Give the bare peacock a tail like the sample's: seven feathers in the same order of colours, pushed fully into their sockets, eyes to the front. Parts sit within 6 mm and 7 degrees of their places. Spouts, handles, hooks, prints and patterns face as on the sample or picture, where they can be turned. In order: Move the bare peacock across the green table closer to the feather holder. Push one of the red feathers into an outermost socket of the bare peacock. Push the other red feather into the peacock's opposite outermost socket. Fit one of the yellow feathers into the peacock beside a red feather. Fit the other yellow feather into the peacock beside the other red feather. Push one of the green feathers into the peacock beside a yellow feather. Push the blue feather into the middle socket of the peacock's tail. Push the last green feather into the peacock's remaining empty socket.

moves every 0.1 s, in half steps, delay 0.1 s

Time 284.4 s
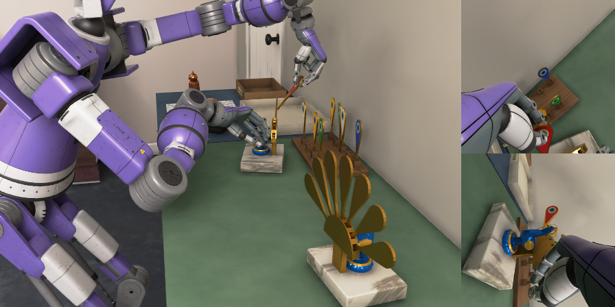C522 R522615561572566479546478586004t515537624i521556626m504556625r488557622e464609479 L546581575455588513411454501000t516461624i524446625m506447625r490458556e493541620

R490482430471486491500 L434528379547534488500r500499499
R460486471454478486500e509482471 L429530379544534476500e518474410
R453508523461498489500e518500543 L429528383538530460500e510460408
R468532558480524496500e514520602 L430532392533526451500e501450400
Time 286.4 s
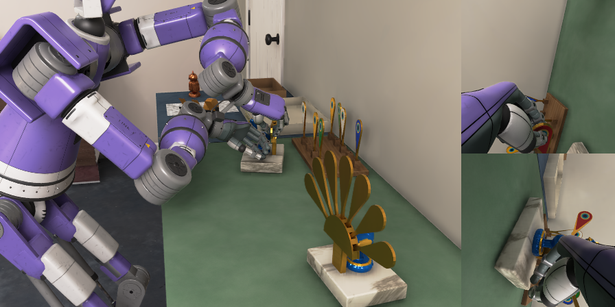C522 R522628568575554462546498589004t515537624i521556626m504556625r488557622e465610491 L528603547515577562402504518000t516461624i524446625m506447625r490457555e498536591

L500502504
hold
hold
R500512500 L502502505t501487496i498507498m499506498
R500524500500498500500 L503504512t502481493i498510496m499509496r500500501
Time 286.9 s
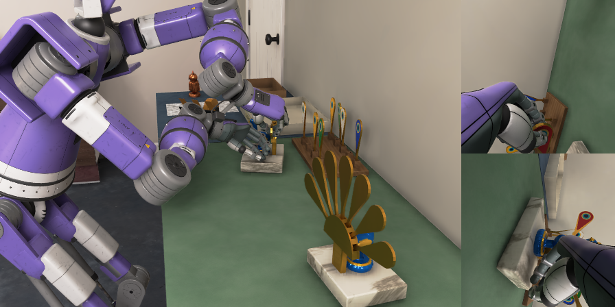C522 R522629568575554462546498589004t515537624i521556626m504556625r488557622e465610491 L528603547515577562402504518000t516461624i524446625m506447625r490457555e498536591

R500522500 L504508521t502480492
Ri501501500 L505512528i498511495m500510495
L505514528
L505512524
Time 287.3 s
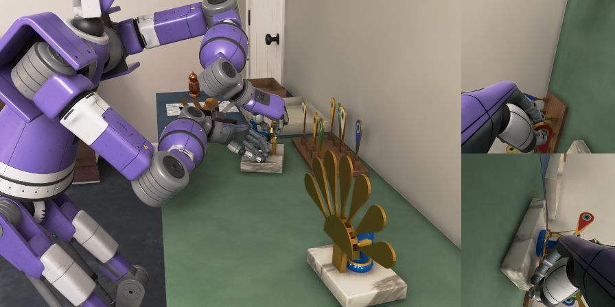C522 R522630568576553463546496589004t515537624i520555625m504556625r488557622e465610491 L528604550515577562402505518000t516460624i525447625m507447625r490457556e498536594

L503510519
Ri502503501 L503510517
hold
R501512498
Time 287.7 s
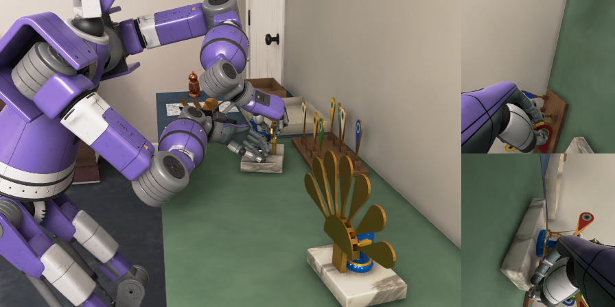C522 R522630568576553463546496589004t515537624i520555625m504556625r488557622e465610491 L528605552515577562402505519000t517460624i525447625m508447625r490457556e498537596

R500494500i502503501 L504504506
R500476500i502503501 L503502503
R499476502 L501502503
R500486500i500499500
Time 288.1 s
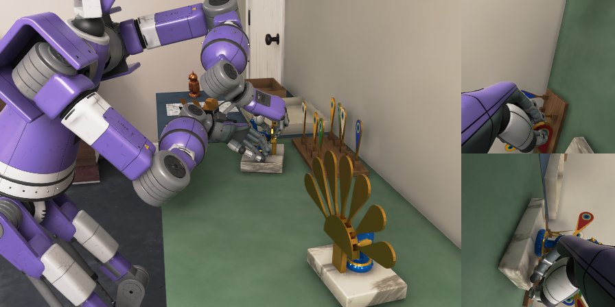C522 R522627568575554463546498589005t515537624i522558626m504556625r488557622e466609491 L529605552515577562402504518000t517460624i525447625m508447625r490457556e498537596

Ri499498500
L500502504499500502500
hold
hold
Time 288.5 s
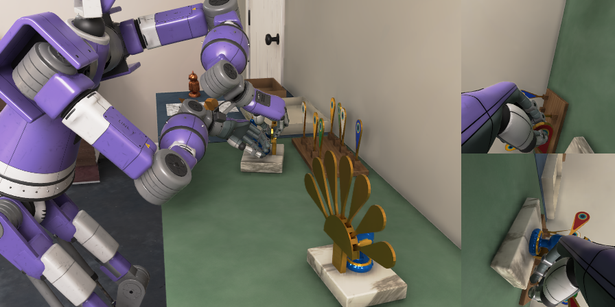C522 R522626568575554463546498589004t515537624i521556626m504556625r488557622e466609491 L529605552514577562402504518000t517460624i525447625m508447625r490457556e498537596

L500504504t501485495i497508497m498507497r500500499
L502504505t500495498i499503499m499502499r500500499
Lt500501500i500499500m500499500r500500501
L502500501t500501500i501499500m501499500r500500501
L498490490t500502500i500498500m501498500
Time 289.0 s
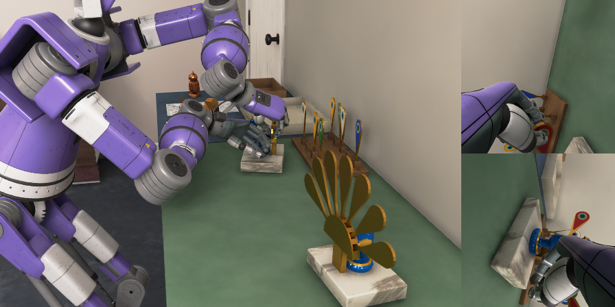C522 R522626567575554463546498589004t515537624i521556626m504556625r488557622e466609491 L529605552514577562402504518001t517462624i525446625m507446625r490457556e498537596

L496474479t500502500i500498500m501498500
L499454469496498500500t500506500i500494500m500493500r500501501e494470484
L504440471488496501500t499509500i500491500m499490500r500502505
L526436510472492503500t499507500i499492500r500501505
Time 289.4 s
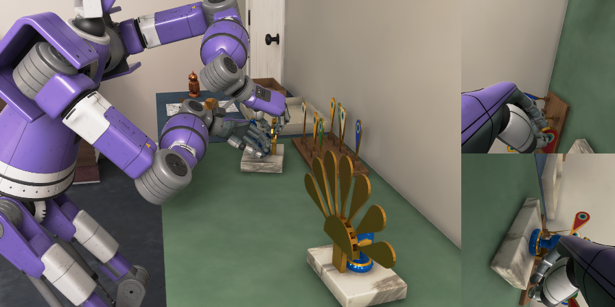C522 R522626568575554463546498589004t515537624i521556626m504556625r488557622e466609491 L528598547514579560402504517010t517466624i525441625m508441625r490458557e497532593

L550444555458488505500t499504500m499495500r500501506
L567462587451486507500t499501500r500501505
L571486597450486504500m499500500e462524639
L573502601451486502500e456536627
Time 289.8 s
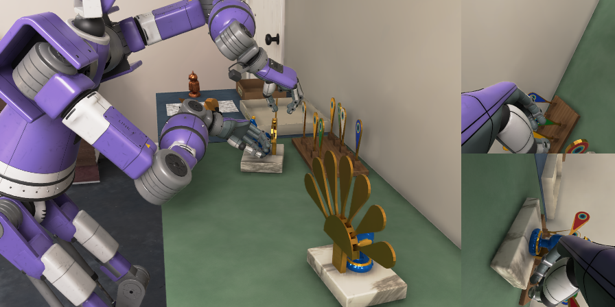C522 R522626568575554463546498589004t515537624i521556626m504556625r488557622e466609491 L538589557506593536400504508022t515472624i524435625m507434625r490460564e492533618

L572508598452486500500r500500501e454540609
L573512601450486500500e451544596
L571512595452486499500e452540579
L562518587456486496500e458540560
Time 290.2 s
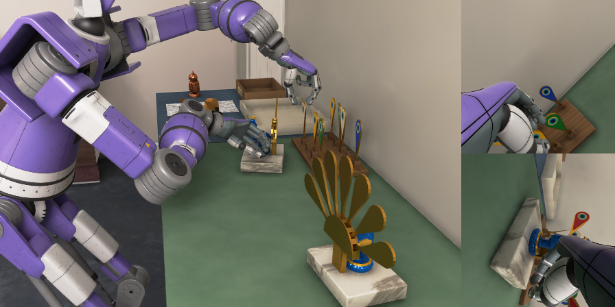C522 R522626568575554463546498589004t515537624i521556626m504556625r488557622e466609491 L553591576503600502400503496022t515472624i524435625m506435625r490460566e482541638

L549522568462488496500
L529530539473492497500
L511534514486496498500
L502524501495498498500
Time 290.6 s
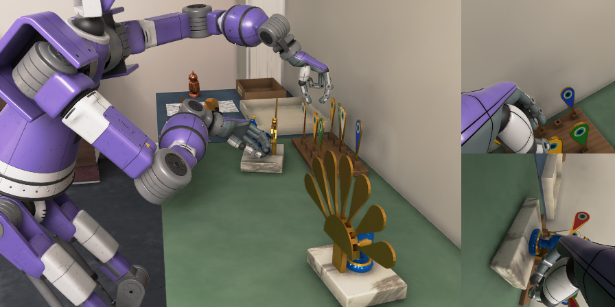C522 R522626568575554463546498589004t515537624i521556626m504556625r488557622e466609491 L562596587506598479401504489022t515472624i524435625m506435625r490460566e477548644

hold
hold
L497512497501500498500t500498500i500503500m500503500
L495524496t500495500i500505500m500505500
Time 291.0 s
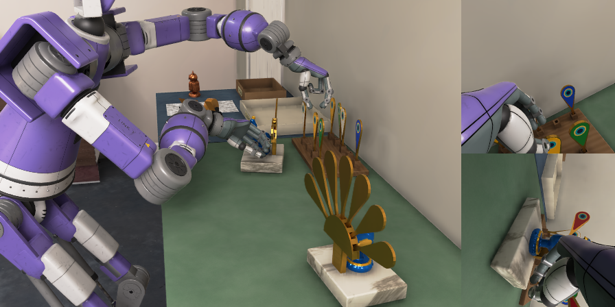C522 R522626568575554463546498589004t515537624i521556626m504556625r488557622e466609491 L562598587507597478401504488022t515472624i524435625m506435625r490460566e477548645

L498534495501500498500i500505500m500505500
L502536496t500496500i500505500m500505500
L502534496t500496500i500505500m500505500
L501526498t500496500i500505500m500505500
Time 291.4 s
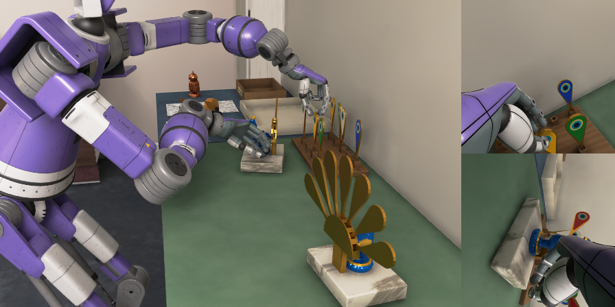C522 R522626568575554463546498589004t515537624i521556626m504556625r488557622e466609491 L562605586508597478401505488011t515467624i524441626m506441625r490460566e477551644

L499514497t500496500i500506500m500505500
Lt500496500i500506500m500505500
L500500500t500496500m500505500
Lt500498499i499502499m500501499
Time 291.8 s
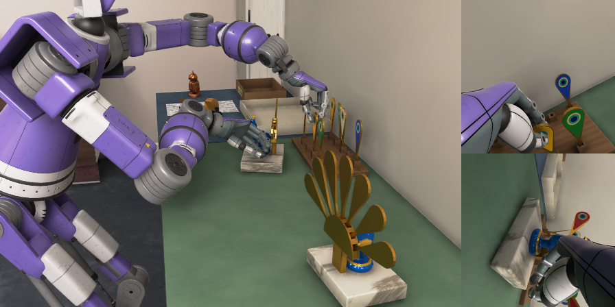C522 R522626568575554463546498589004t515537624i521556626m504556625r488557622e466609491 L562607586508597478401506488002t515463625i524447626m506446626r490460566e478552644

Lt500493497i499503498m500502498r500500499
L500500500t501488496i498504498m500503497r500500497
L500496500t501488496m500505497
L501480498i499505498r500500497e500486500
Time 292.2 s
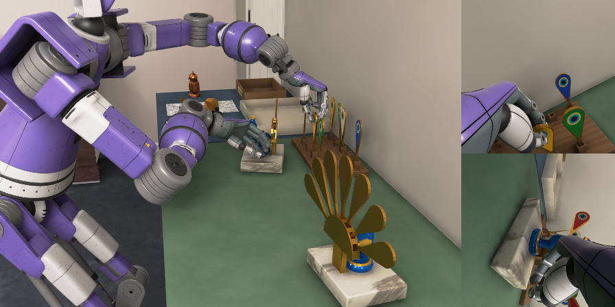C522 R522626568575554463546498589004t515537624i521556626m504556625r488557622e466609491 L562607586508597478401505488000t515462624i524447626m507446625r490460564e478552644

L501464498i499506498r500500497e497482503
L497448497e497474501
L494438495504502500500r500500497
L486426483515506500500
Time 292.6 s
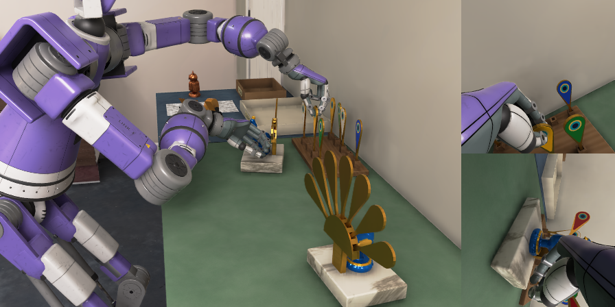C522 R522626568575554463546498589004t515537624i521556626m504556625r488557622e466609491 L562599586508597479401506488000t515462624i524447626m507446625r490460561e477547644

L473422468527510503500r500499497
L453426444538512504500
L435442425544514504500e534442443
L423466411547514503500r500499498e538442429
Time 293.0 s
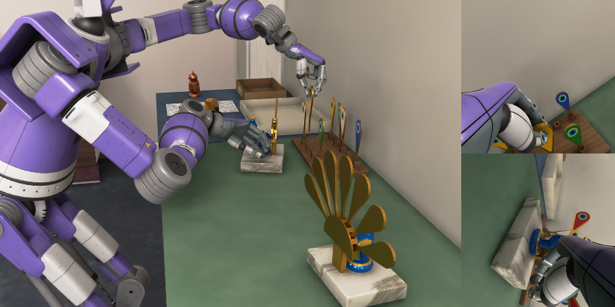C522 R522626568575554462546498589004t515537624i521556626m504556625r488557622e466609491 L554584578506600498400506496000t515462624i524447626m507446625r490459558e482538637

L419484407546514501500e539446417
L418494404544512500500
L419496407542512499500t502490497r500499499
L430508425542512499500
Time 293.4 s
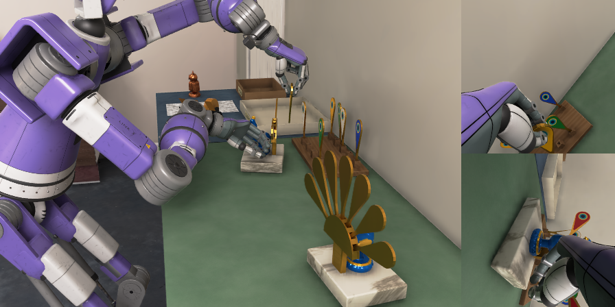C522 R522626568575554463546498589004t515537624i521556626m504556625r488557622e466610491 L538581561507595529400506507000t515462624i524447626m507446625r490458556e490528618

L444524449538512497500
L469534477527510499500
L490536502513504499500e507504479
L502524510
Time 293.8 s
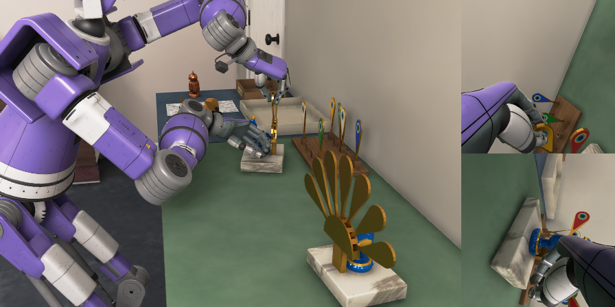C522 R522626567575554463546498589004t515537624i521556626m504556625r488557622e466610491 L529585553512586550401505516000t516462624i524447626m507446625r490457555e493527607

L500510504
hold
L500500500
hold
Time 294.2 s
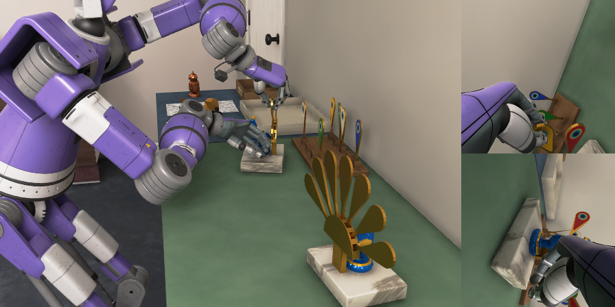C522 R522626568575554463546498589004t515537624i521556626m504556625r488557622e466609491 L529587554512586550401504515000t516462624i524447626m507446625r490457555e493527607

L502504505499498497500
L503508508498494495500
R500506500 L503510508497494497500
R500512500 L503508508
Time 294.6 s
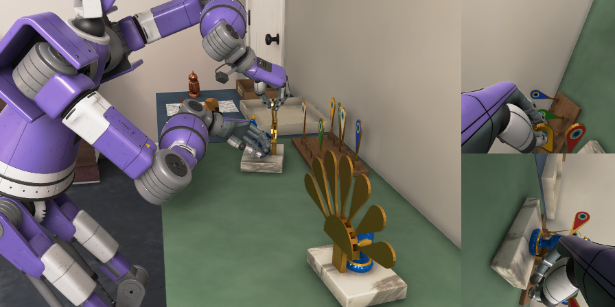C522 R522627568575554463546498589004t515537624i521556626m504556625r488557622e466609491 L529589555512586549401507513000t516462624i524447626m507446625r490457555e493528607

R500512500 L500508509
R500508500 L500508509
L499506506
hold
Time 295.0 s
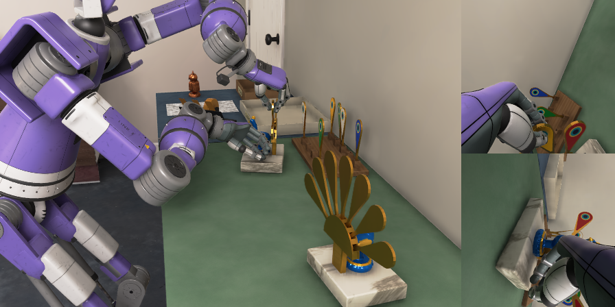C522 R522628568575554463546498589004t515537624i521556626m504556625r488557622e465610491 L529590557512586549401507512000t516462624i524447626m507446625r490457555e493529609

hold
hold
R500514500 L501504503t502484494i498508497m499508497r500500501
R500524500 L503510508t503480492i497510496m498509496
R499520502 L502516514t503479492m498510496
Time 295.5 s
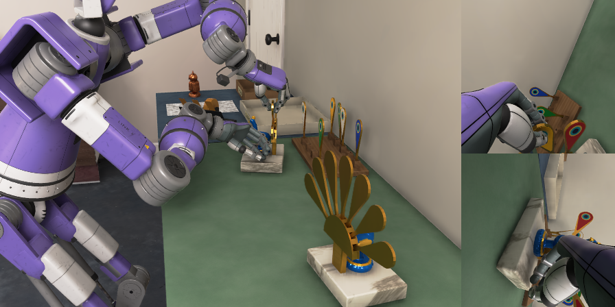C522 R522629568576554463546498589004t515537624i521556626m504556625r488557622e464611491 L529590557512586549401507512000t516461624i524447626m507447625r490457556e493529609

R500518500 L502520521i497511496
L504520519m500509496r500500499
L505518518
Ri501500499 L502516514
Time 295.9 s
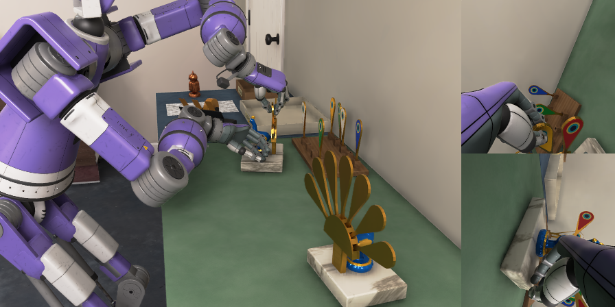C522 R522630569576553463545496589004t515537624i520557626m504556625r488557622e464611491 L530593559512586549401507513000t516461624i524447626m506448625r490457556e493531611

L501512512
L503510508
R501512492i502497499
R501494492e510490498 L501504503
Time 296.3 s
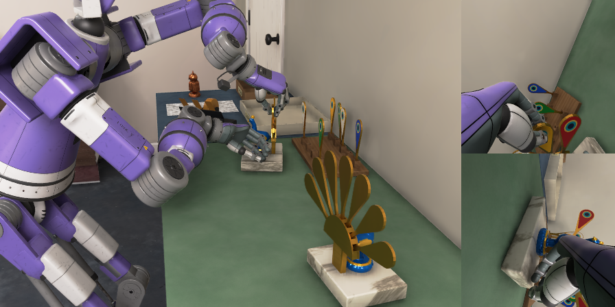C522 R522630569576553464545496589006t515537624i520559626m504556625r488557622e464611491 L530594560512586549401507513000t516461624i524447626m507447625r490457555e493532612

R503478493i502495499 L500500500
R503476499i501496499 L499498497
Ri499500500
Ri499501501
